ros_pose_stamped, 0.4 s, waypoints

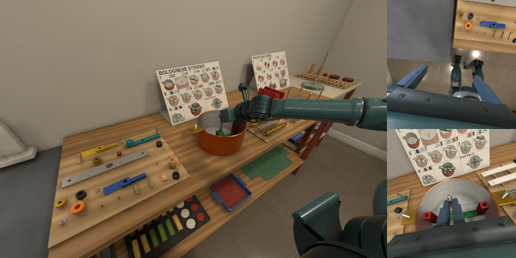R 560 -378 146, 82 1 -57, 2 -100 1, 9. L 291 248 310, 0 0 -100, 0 -100 0, 110. Base. Head -24 36. Camera 109 -36 476, 74 -33 -59, -41 -91 0
right_pose: {position: {x: 0.5596, y: -0.3777, z: 0.1462}, orientation: {x: 0.887, y: 0.014, z: 0.461, w: 0.001}}
right_gripper: {position: 0.0089}
left_pose: {position: {x: 0.2908, y: 0.2482, z: 0.3103}, orientation: {x: 1.000, y: 0.000, z: 0.000, w: 0.000}}
left_gripper: {position: 0.1100}
base: {forward: 0.0000, left: 0.0000, turn_left: 0.000}
head: {pan: -0.419, tilt: 0.630}

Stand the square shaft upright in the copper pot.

right_pose: {position: {x: 0.5595, y: -0.3778, z: 0.1414}, orientation: {x: 0.888, y: 0.011, z: 0.460, w: 0.006}}
right_gripper: {position: 0.0000}
left_pose: {position: {x: 0.2907, y: 0.2483, z: 0.3104}, orientation: {x: 1.000, y: 0.000, z: 0.000, w: 0.000}}
base: {forward: 0.0000, left: 0.0000, turn_left: 0.001}
head: {pan: -0.421, tilt: 0.630}
